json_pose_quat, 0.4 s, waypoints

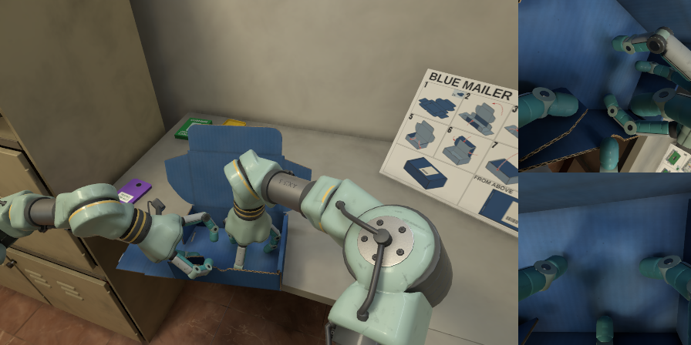R 525 -26 20, 3 11 -99, -42 -90 -11, 76, tips 0 -47 146, 38 22 146, -40 24 146. L 464 35 66, 36 -57 -74, 81 -20 55, 48, tips 0 34 136, 30 -17 135, -26 -10 134. Base. Camera 136 -226 615, 71 29 -64, 34 -94 -5
{"right": {"position": [0.525, -0.026, 0.020], "rotation": [0.055, -0.974, 0.218, -0.004], "gripper": 0.076, "thumb": [0.000, -0.047, 0.146], "index": [0.038, 0.022, 0.146], "middle": [-0.040, 0.024, 0.146]}, "left": {"position": [0.464, 0.035, 0.066], "rotation": [0.361, 0.775, 0.520, -0.008], "gripper": 0.048, "thumb": [0.000, 0.034, 0.136], "index": [0.030, -0.017, 0.135], "middle": [-0.026, -0.010, 0.134]}, "base": [0.000, 0.000, 0.000]}

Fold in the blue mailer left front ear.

{"right": {"position": [0.524, -0.026, 0.000], "rotation": [0.068, -0.974, 0.214, 0.020], "gripper": 0.090, "thumb": [0.000, -0.046, 0.146], "index": [0.058, 0.027, 0.149], "middle": [-0.041, 0.023, 0.146]}, "left": {"position": [0.473, 0.035, 0.081], "rotation": [0.406, 0.806, 0.430, 0.022], "gripper": 0.055, "index": [0.029, -0.017, 0.135], "middle": [-0.033, -0.022, 0.137]}}
